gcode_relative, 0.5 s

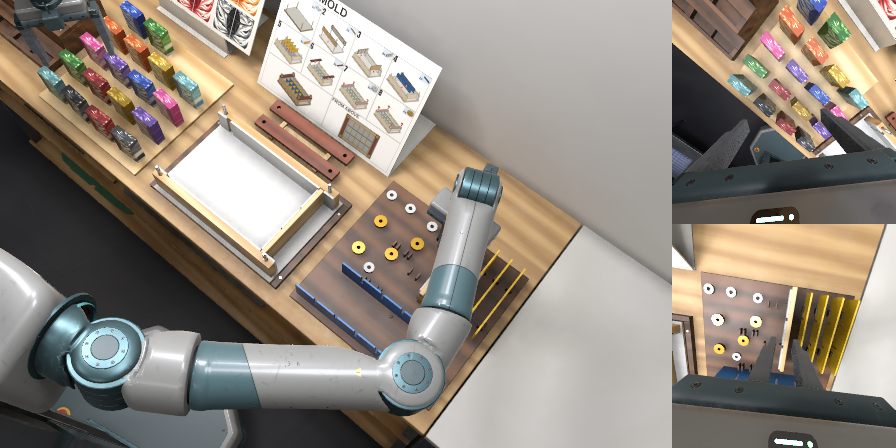R 601 -593 134, 0 1 -100, -21 -98 -1, 28. L 599 305 223, 0 0 -100, 64 -76 0, 128. Camera 45 -619 1379, 36 19 -91, 47 -88 0

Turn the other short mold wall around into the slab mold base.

T1 G91 G1 X0.3 Y0.0 Z-0.6
T2 G91 G1 X0.0 Y0.1 Z0.0
